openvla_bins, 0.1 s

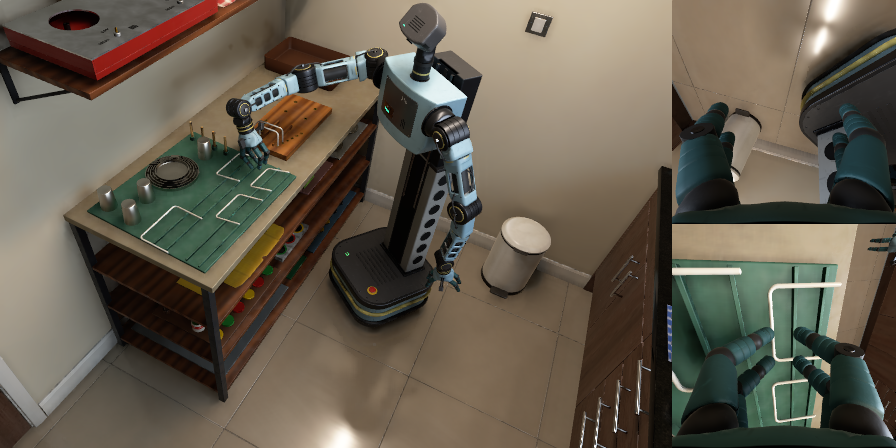R -291 -227 1867, 21 79 58, 85 14 -50, 19, tips 19 -18 131, 19 18 131, -19 18 131, -19 -19 131. L 461 256 2162, 16 53 83, -96 -13 26, 112, tips 19 66 131, 19 -66 131, -19 -66 131, -19 66 131. Base. Camera 2128, 10 -69 -72

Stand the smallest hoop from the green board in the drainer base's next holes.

128 132 131 129 127 128 42 128 128 128 128 126 128 128 126 128 128 130 128 128 128 128 128 128 128 255 128 128 128 128 128 128 128 128 128 128 128 128 128 128 128
